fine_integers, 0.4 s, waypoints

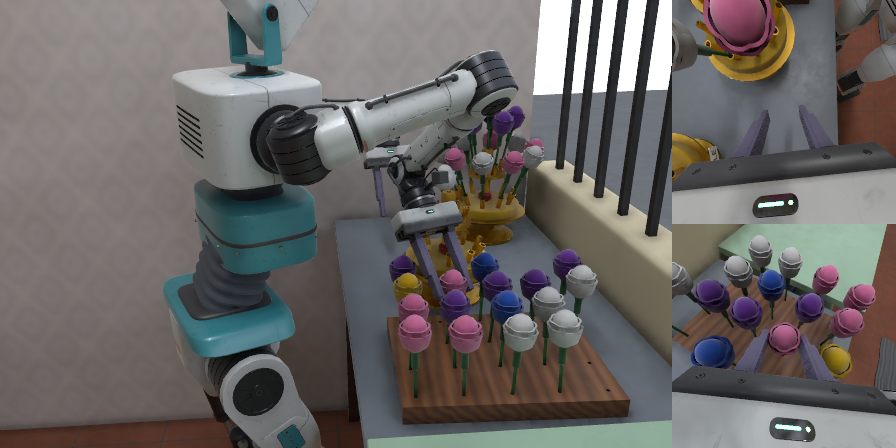R 331 -265 154, -3 -68 -73, -100 5 -1, 53. L 478 180 142, -11 -40 -91, -96 27 -1, 54. Base. Camera -320 -1118 704, 41 84 -36, 89 -45 -3
33143,-26495,15381,17321,-18292,6858,5317,47814,17967,14176,16772,-22148,3751,5426,0,0,0

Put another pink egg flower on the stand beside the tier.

33184,-26604,15768,17412,-18316,6661,4922,47878,17927,14159,16776,-22146,3735,5426,-22,2,-1
